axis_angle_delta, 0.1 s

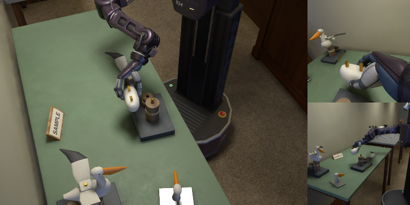R 599 107 967, 41 53 -74, 81 -59 2, 43, tips 12 11 105, 18 66 105, 3 68 105, -11 66 102, -24 62 92. Base. Camera 1177 662 1875, -51 -40 -76, -62 79 0

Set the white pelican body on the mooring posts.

position: -3.3 3.4 2.9; rotation: -0.25 0.06 0.97 2.6; gripper: 2.8; thumb: 0.0 0.8 -0.1; index: -0.1 -0.3 -0.1; middle: 0.1 -0.5 -0.1; ring: 0.0 -0.2 0.0; little: 0.0 0.0 0.0
base: 0.0 0.0 0.0
